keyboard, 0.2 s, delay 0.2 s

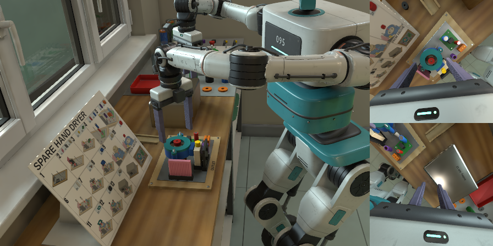R -23 553 1351, 0 100 0, -54 0 84, 40. L -76 624 1038, 0 100 0, 77 0 64, 98. Base. Camera 764, -4 50 87, 100 8 0

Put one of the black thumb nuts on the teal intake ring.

B 0 0 -0.9
